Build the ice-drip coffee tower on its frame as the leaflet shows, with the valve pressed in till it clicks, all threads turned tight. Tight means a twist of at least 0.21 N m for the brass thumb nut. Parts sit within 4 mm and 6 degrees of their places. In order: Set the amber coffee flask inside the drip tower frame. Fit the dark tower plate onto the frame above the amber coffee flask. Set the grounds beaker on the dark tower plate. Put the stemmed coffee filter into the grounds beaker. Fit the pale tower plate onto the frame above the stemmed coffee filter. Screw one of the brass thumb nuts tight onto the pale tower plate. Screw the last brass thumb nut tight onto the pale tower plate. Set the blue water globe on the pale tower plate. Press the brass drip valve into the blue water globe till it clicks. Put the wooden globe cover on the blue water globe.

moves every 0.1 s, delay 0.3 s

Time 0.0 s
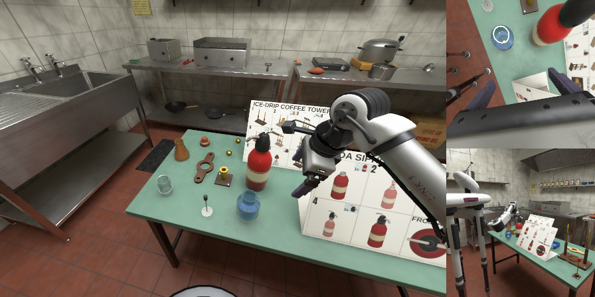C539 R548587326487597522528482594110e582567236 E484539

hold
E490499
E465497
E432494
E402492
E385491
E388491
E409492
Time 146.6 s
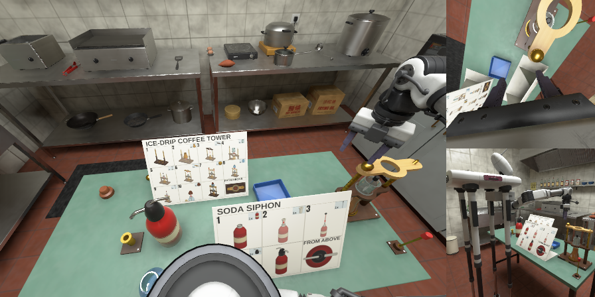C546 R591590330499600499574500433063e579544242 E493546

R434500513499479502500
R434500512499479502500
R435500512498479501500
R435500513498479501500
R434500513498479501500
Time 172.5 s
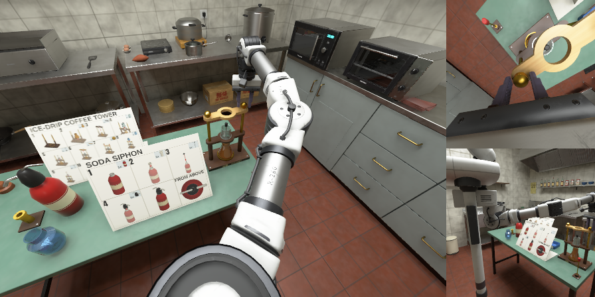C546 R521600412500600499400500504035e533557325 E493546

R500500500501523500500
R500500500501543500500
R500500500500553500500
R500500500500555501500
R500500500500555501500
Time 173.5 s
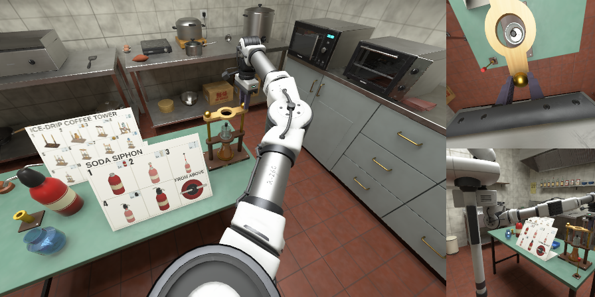C546 R521600412500600499469500595028e533556324 E493546

R501500500501555501500
R501500500500555500500
R501500500500556500500
R501500500500556500500
R501500500500556500500
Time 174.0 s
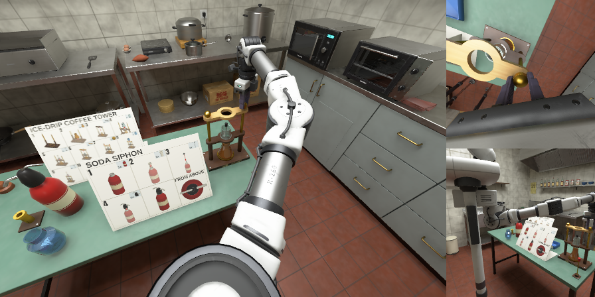C546 R521600412499600500564501577028e534555324 E493546

R501500500500555500500
R501500500500555500500
R500500500500556500500
R500500500500556500500
R500499500500555500500
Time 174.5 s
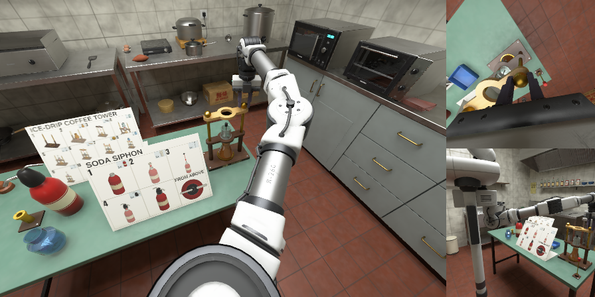C546 R521600412499600500599500487028e533554324 E493546

R501499500501555500500e500493498
R501499500501555500500
R501499500501556501500
R500499500501556501500
R500499500500555501500
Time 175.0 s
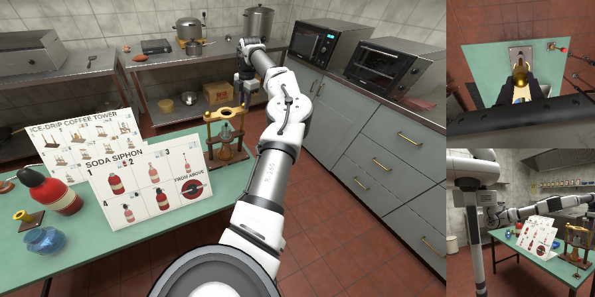C546 R521600412500600500542500409028e533552324 E493546

R500499500500555500500
R501499500501556500500
R501499500501553500510
R501499500500539500500
R501499500500522500500
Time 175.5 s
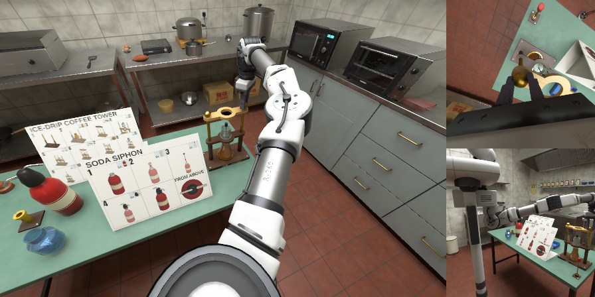C546 R521600412499600500446499416028e532550323 E493546

R501499500500510500500
R500500500
R499501500500500500500
hold
hold
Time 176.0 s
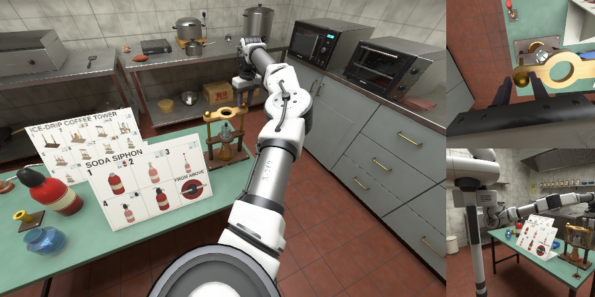C546 R522600412499600500412499453038e532549323 E493546

hold
R500500500500477500500
R500500500500454500500
R500500500500444499500
R499500500500444499500
R499500500500444500500
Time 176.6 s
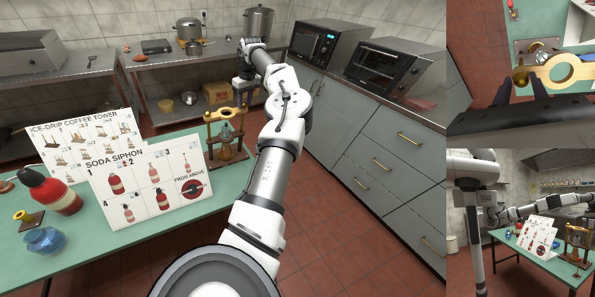C546 R521600412499600500418499442038e532550323 E493546

R500500500500444500500
R501500500500444499500
R500500500500443499500
R500500500500443500500
R500501500500444500500
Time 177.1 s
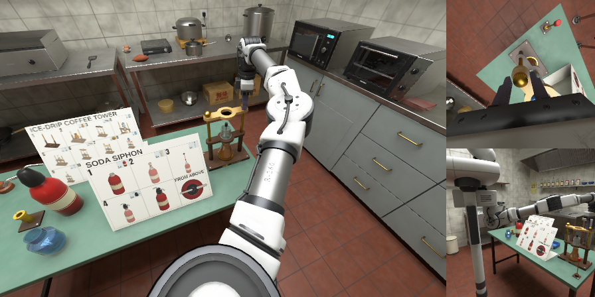C546 R521600412499600500506500400038e533551323 E493546

R500501500500444499500
R500500500500444499500
R500499500500444500500
R500500500500444500500
R500500500500443499500
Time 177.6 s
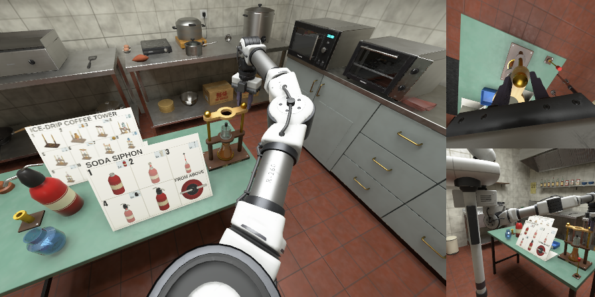C546 R521600412500600500589500454038e534553324 E493546

R500500500500443499500
R500500500499444500500
R500501500499444500500
R500501500500444500500
R500500500500444500500
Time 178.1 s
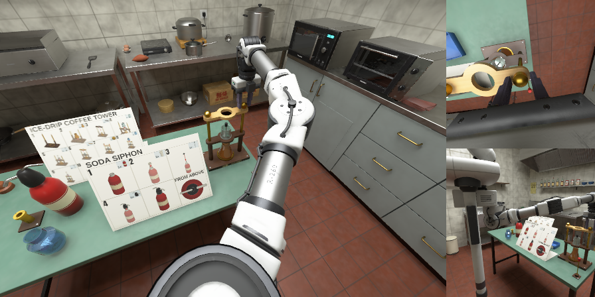C546 R521600412500600500586500552038e534554324 E493546

R500499500500443499500
R500500500500443499500
R500500500500444500500
R500500500500444500500
R500500500500444500500
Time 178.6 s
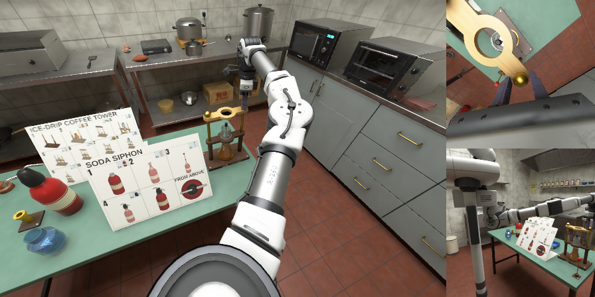C546 R521600412500600500500500600038e534555324 E493546

R500500500500444499500
R500500500499444499500
R500500500499447500500
R500501500500466500500
R500500500500487500500
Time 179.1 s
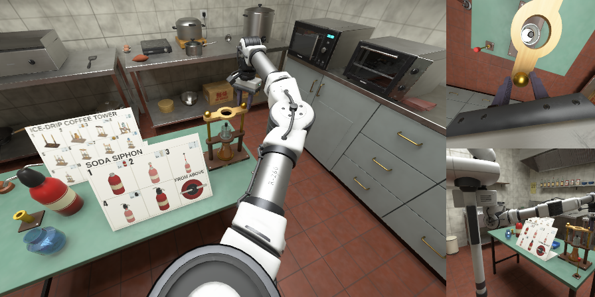C546 R521600412500600500415499553038e534556324 E493546

R500500500
R500500500500500500500
hold
hold
R500500500500500500462
